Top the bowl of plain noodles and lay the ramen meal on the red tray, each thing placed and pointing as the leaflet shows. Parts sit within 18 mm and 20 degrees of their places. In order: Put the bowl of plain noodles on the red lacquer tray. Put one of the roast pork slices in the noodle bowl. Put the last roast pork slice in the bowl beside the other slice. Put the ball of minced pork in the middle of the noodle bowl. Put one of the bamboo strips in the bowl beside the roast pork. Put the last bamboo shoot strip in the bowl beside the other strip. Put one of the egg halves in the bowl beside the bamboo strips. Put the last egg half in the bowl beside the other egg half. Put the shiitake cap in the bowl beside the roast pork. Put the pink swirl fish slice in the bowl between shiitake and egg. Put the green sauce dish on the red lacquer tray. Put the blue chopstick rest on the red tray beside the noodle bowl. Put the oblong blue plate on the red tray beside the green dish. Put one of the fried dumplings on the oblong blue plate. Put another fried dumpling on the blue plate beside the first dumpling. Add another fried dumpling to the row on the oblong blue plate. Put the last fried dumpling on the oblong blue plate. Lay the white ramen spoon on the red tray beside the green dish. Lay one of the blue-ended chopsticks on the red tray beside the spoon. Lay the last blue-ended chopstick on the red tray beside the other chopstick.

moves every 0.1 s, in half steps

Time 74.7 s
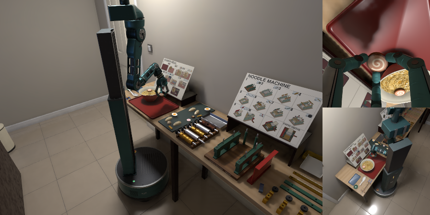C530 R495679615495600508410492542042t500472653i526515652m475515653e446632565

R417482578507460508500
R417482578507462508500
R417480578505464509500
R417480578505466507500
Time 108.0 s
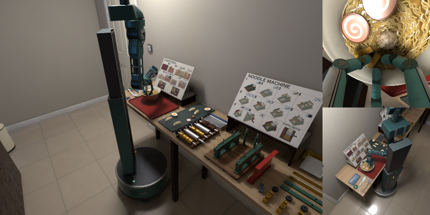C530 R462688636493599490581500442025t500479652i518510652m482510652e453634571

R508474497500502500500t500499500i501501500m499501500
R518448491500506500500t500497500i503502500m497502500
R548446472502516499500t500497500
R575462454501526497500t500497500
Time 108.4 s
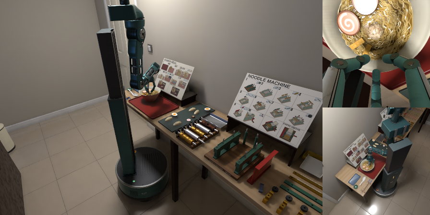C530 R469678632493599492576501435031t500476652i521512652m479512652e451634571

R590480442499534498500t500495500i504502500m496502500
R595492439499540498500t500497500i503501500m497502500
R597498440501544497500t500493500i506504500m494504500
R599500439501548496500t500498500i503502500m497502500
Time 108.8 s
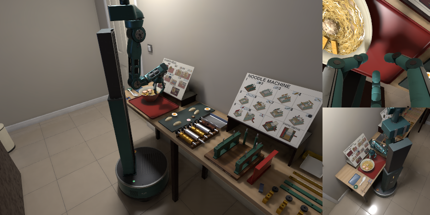C530 R489676620491600497553502416042t500470652i525514653m475515652e447634575

R599502439499550496500t500493500i506504500m494504500
R597502440498552494500i505503500
R597500440498554494500
R600500441498556494500
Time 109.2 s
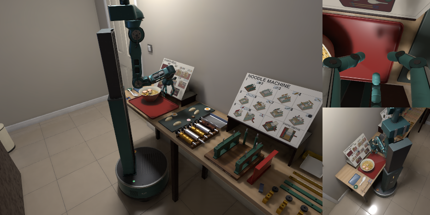C530 R507676609493600499522501403053t500465652i530517653m470517652e452634581

R601500445499556496500
R602500447499558496500
R603500450498556494500
R605500456498556494500
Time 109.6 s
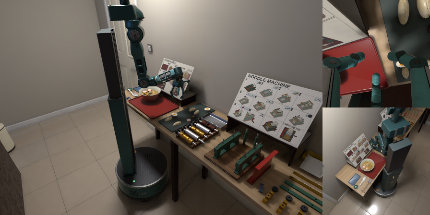C530 R531676596496600502476501403054t500465652i531518653m470517652e464634582

R607500460496554495500
R607500462496552495500
R609498465498548494500
R610498469499544496500
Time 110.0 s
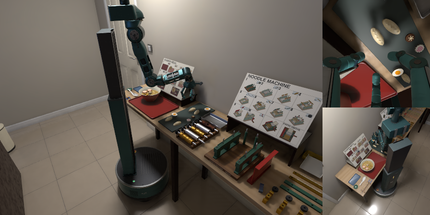C530 R554676588498600502443500418054t500465652i531518653m470517652e479632580

R610500474499538496500
R605500478497534497500
R589498483497526497500
R569498490499518496500
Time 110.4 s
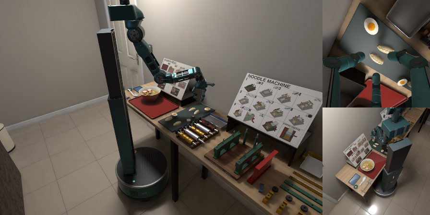C530 R574676584499600500426500433054t500465652i531518653m470517652e495626578

R537500495
R513500500
hold
hold
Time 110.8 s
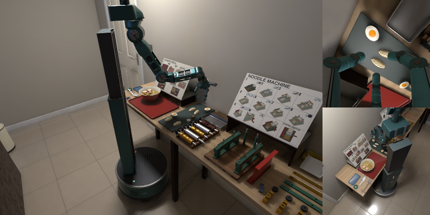C530 R577676584500600500425500434054t500465652i531518653m470517652e499624578

R500502500
R500510500e498512501
R500526500e500528500
R500540500e500540500
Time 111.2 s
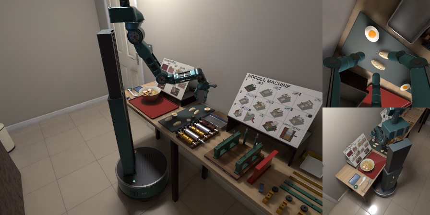C530 R577679584500600500425500434054t500465652i531518653m470517652e499627578

R500546500e500542500
R500540500e500542500
R500528500e500534500
hold
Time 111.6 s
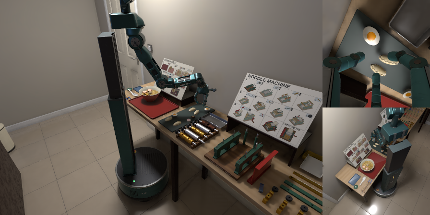C530 R577687584500600500425500434054t500465652i531518653m470517652e499636578

hold
hold
hold
R525500499
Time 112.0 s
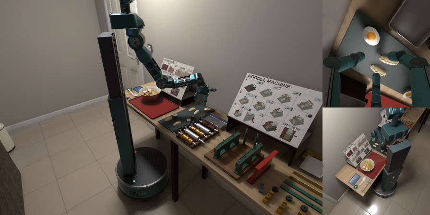C530 R578688584500600500425500434054t500465652i531518653m470517652e499636578

R553500500498502501500
R561500499
R551500501
R530498500
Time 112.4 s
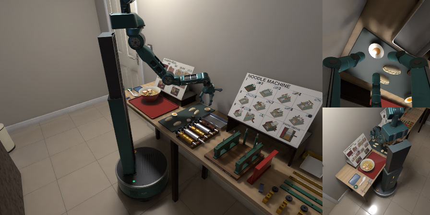C530 R590687584499600499424499435054t500465652i531518653m470517652e510629578

hold
hold
hold
R497528499500496500500
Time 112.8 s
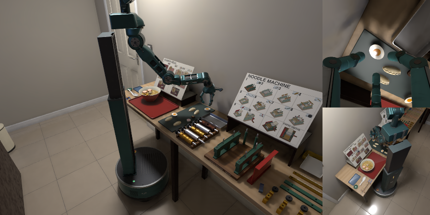C530 R590688583500600500424500435054t500465652i531518653m470517652e511628578

R497554499500492500500
R497560499500492500500
R500552500
R500540500502498499500
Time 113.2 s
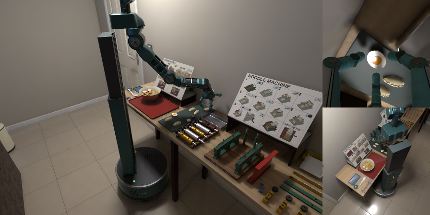C530 R589700583499600500427499431054t500465652i531518653m470517652e512627577

R499528498
R497514499
R500504500
hold
Rt500503500i497498500m502499500
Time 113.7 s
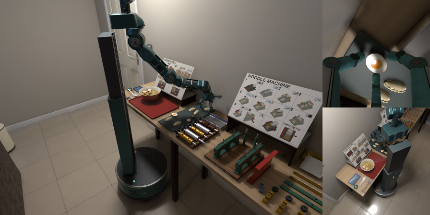C530 R589703583500600500427500431054t500465652i531518653m470517652e514625577

Rt500505500i495497500m504498500
hold
Rt500505500i495497500m504498500
Rt500505500i495497500m504498500
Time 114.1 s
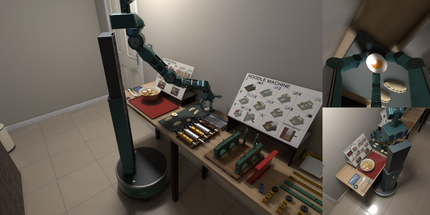C530 R589702583500600500427500431044t500470652i526515653m473515652e514625577

Rt500505500i495497500
Rt500501500i499499500m500500501
Rt500503499i496498498m503498499
hold
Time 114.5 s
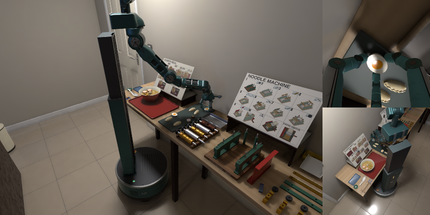C530 R589702583500600500427500431041t500472653i524514653m474515653e514625577

Rt500504499i495497498m505497498
hold
hold
R487478500
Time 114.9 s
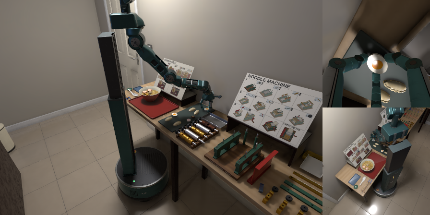C530 R589702583500600500428500431039t500473653i524514652m475514652e514625577

R469458503
R436456506498500501500
R405462508499498503500
R389470510499496503500
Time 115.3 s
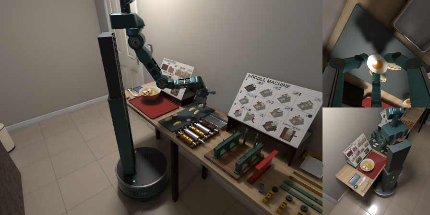C530 R577694584500600500428500431039t500473653i524514652m475514652e498636578

R389476510499496504500
R390480512499496504500
R390480512499494504500
R389480516498492505500
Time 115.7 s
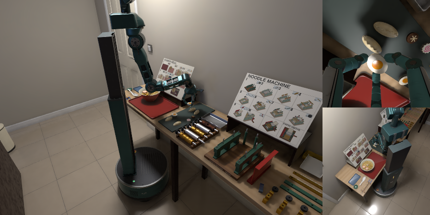C530 R550688587498600499431498428039t500473653i524514652m475514652e477644580

R391480522498490505500
R392480526499486504500
R392480532500482506500
R396478537498478507500
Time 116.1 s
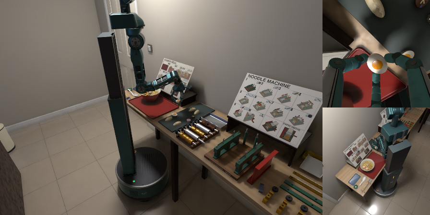C530 R530684592496600498438496422039t500473653i524514652m475514652e459646582

R398478543498472505500
R401478550499464504500
R403480556499458504500
R407480561498450505500
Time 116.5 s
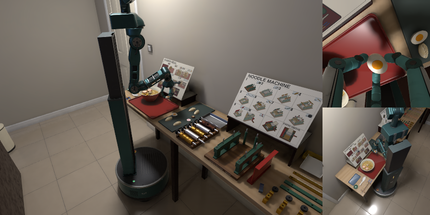C530 R506679603495600494463493407039t500473653i524514652m475514652e444645580

R411478566498444505500
R414478573499438504500
R417480576499434503500
R417480576499432503500
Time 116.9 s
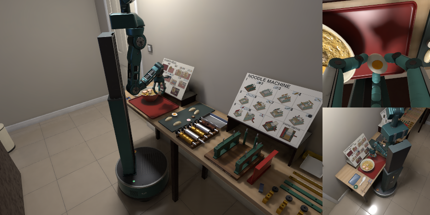C530 R490675616497599490502490401039t500473653i524514652m475514652e443644572

R417482576499432504500
R419496578499436504500
R422516574499442503500
R441542555501458502500
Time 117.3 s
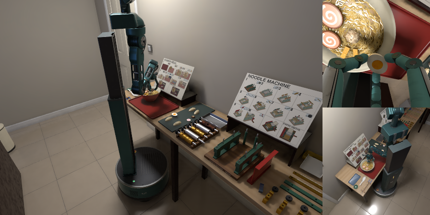C530 R472675634502599487551488415039t500473653i524514652m475514652e453645573

R465560534501476502500
R484558514
R495542504t500503499i497498499m503499499
R500522500t500501500i499499500m501500500
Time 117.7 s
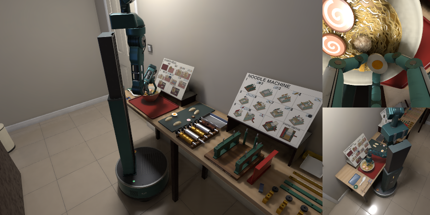C530 R469685636503599487556488418039t500473653i524514652m475514652e453645571

Rt500499500i501500500m499500500
Rt500498500i501501500m499501500
Rt500498500i502501500m498501500
Rt500497500i502501500m498501500
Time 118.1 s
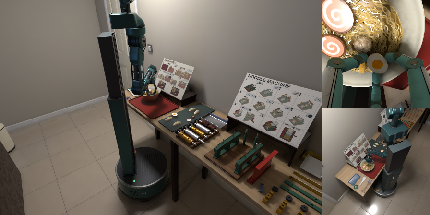C530 R469686636502599488556489418043t500471653i525515653m474515652e453645571

Rt500494500i504502500m495503500
Rt500495500m496502500
hold
Rm500500501
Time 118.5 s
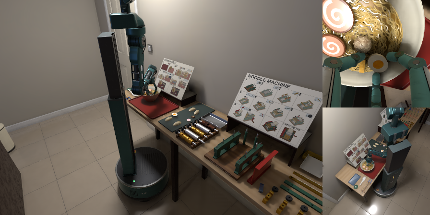C530 R469686636502599488556489418052t500465653i529517653m470518652e453645570

Rm501500500
hold
hold
R503476501500502500500
R508452499500506500500
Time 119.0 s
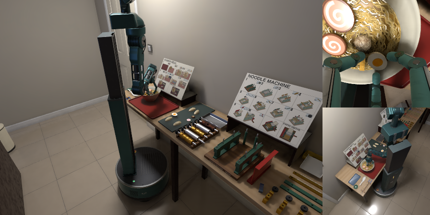C530 R469683636502599488555489417052t500465653i529517653m471517652e453645571

R528440484500518500500
R549444464502528499500i501501500m499500500
R566468447503538501500
R573494436503544501500
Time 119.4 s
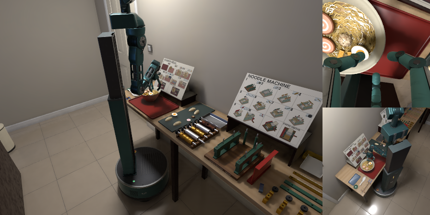C530 R480674628498599490535491407053t500465653i530517653m470517652e451645573

R575512431502550499500
R574518427503554497500
R569522425502556495500
R565522421501558496500
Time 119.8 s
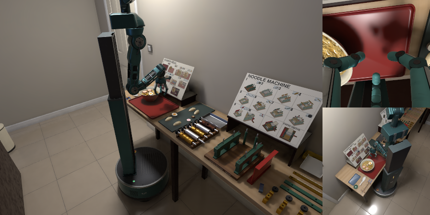C530 R495677613496600494496494400053t500465653i530517653m470517653e442644574

R560522419501558497500
R557520416502558495500
R554522413502558495500
R551522410501556496500
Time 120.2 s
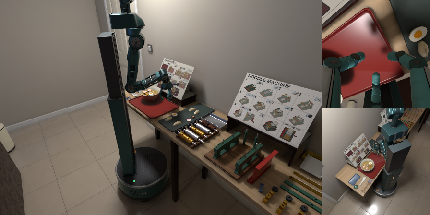C530 R507682595496600499454497411053t500465653i530517653m470517653e438644582

R547520407501552496500
R546520407498548494500
R539520412499542496500
R535518420499534496500
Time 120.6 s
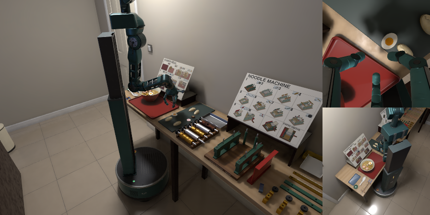C530 R515685578498600500430499429053t500465653i530517653m470517653e444645587

R528514435499524496500
R519510453497516499500
R510506473
hold
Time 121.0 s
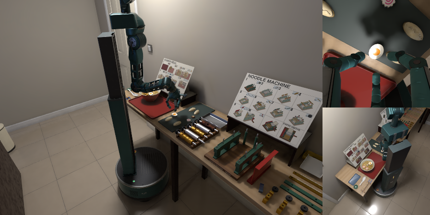C530 R520687567499600500421500438053t500465653i530517653m470517653e449646587

hold
hold
R498526501500502500500
R497552499
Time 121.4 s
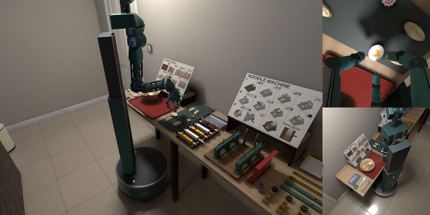C530 R519691568499600500421499439053t500465653i530517653m470517653e449646587

R497560499
R500554500
R500542500
R500528500
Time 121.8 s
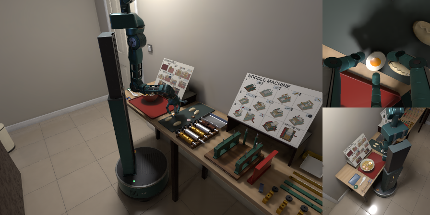C530 R519701567499600500421499439053t500465653i530517653m470517653e448645588

R500514500
hold
hold
Rt500504500i497498500m502499500
Rt500506500i495497500m504497500
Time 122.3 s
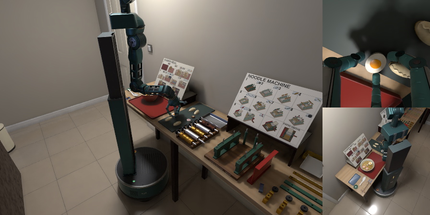C530 R519703567500600500421500439052t500466653i530517653m470517652e447645588

Rt500506500i495497500
Rt500506500i495497500m504497500
Rt500506500i495497500m504497500
Rt500501499i499499499m504497500
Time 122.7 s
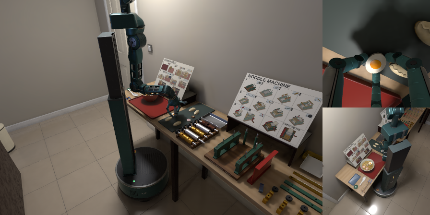C530 R519703567500600500421500439040t500473653i525514653m475515653e447645588

Rt500503499i497498499m501499500
Rt500505498i494497497m503498498
Ri494497498
hold
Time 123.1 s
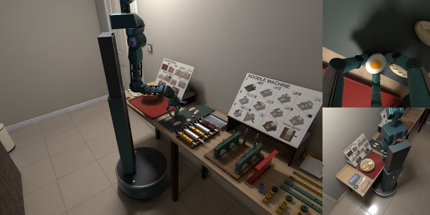C530 R519703567500600500421500439039t500474653i524514653m476514652e447645588

hold
R511478500498498494500
R525458499495492487500
R552454490487478475500
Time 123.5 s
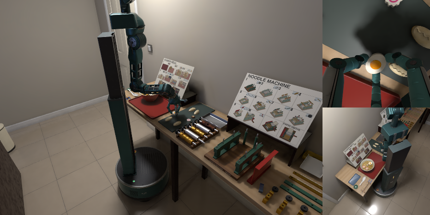C530 R521699567503600499422501438038t500474653i524514652m476514652e447645588

R578460481481464464500
R589464483475448464500
R587468493470436468500
R575474507466426476500
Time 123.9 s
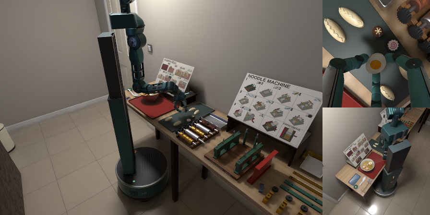C530 R540690564531594487451505413038t500474653i524514652m476514652e454646584

R562482518464420481500
R548490527461418486500
R537496531461418491500
R528498530459420493500
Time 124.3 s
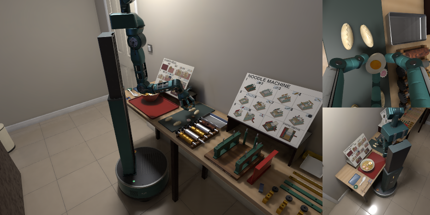C530 R552687569550586486508480402038t500474653i524514652m476514652e463646581

R522500526457420494500
R517502524456420495500
R514502521454420495500
R509502518454422497500
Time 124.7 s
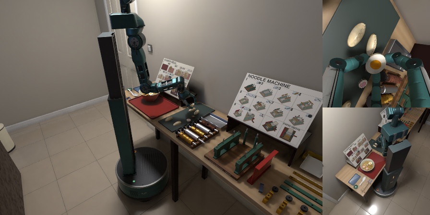C530 R556688574560580492557450435038t500474653i524514652m476514652e468646580

R507500514453422500500
R504500511451422500500
R501500510452422502500
R499498509453422504500
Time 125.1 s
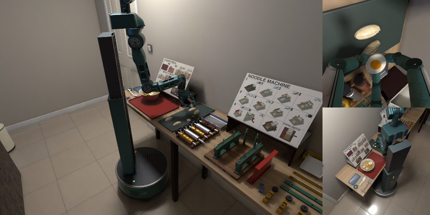C530 R557688577563578500578438496038t500474653i524514652m476514652e470645581

R494496508453422506500
R493494509451424507500
R491492510452424509500
R490490512453424510500
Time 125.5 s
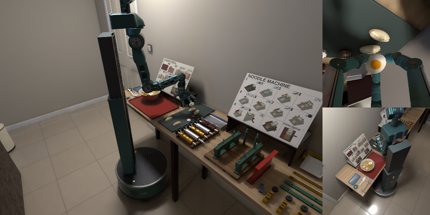C530 R556687579557582506568449552038t500474653i524514652m476514652e470645583

R488488515453422510500
R486486520453422512500
R483486523453422512500
R480484528455420512500
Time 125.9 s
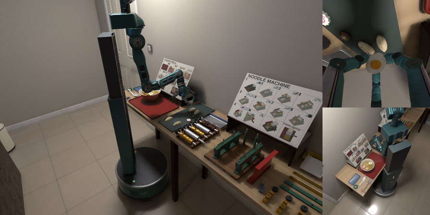C530 R552684583544589506520484597038t500474653i524514652m476514652e467646584

R476482534459420510500
R469482539462420512500
R462482541462418512500
R450486539464416513500
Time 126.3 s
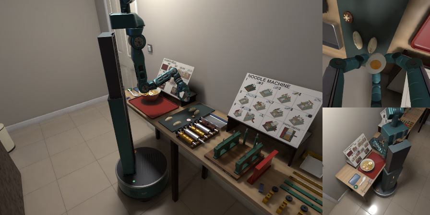C530 R545680591533594502461512591038t500474653i524514652m476514652e460646583

R441490536467416516500
R434494530470416517500
R428498524473416518500
R422502513475416524500
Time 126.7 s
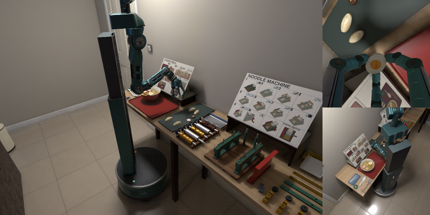C530 R531679598522598496414521546038t500474653i524514652m476514652e449645577

R417504506476418528500
R416500513481430530500
R419494529487442528500
R436484559492446518500
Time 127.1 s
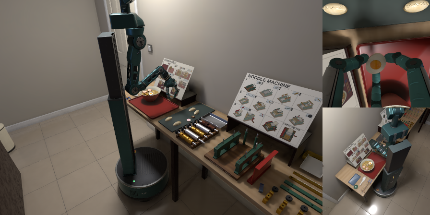C530 R513678601506599489400505494038t500474653i524514652m476514652e441644570

R449476584496446508500
R451476596501448504500
R445482596501448504500
R437496591501446502500
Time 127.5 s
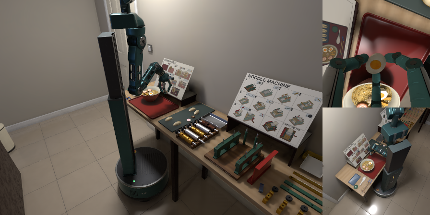C530 R502674620507599489411502455038t500474653i524514652m476514652e449644568

R428508583501446502500
R424518578503450503500
R425524576503452503500
R434536564501460502500
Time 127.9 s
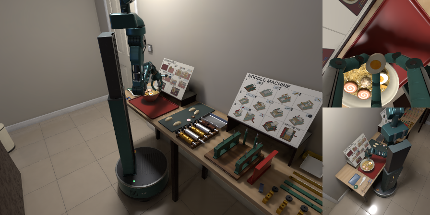C530 R486677636511599493435501424038t500474653i524514652m476514652e455645568

R450544550501472502500
R472542529501484504500
R489534510t500503499i497498500m502498500
R498520501t500501500i499499500m501499500
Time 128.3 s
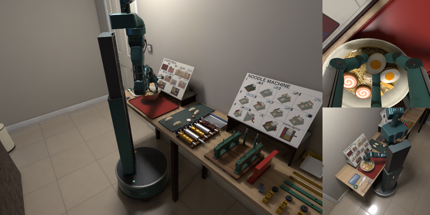C530 R479685643511599494446501416038t500474653i524514652m476514652e456645569

R500508500502502499500t500499500i501500500m499500500
Rt500499500m499501500
R500500500t500498500i502501500m498501500
Rt500498500m498501500
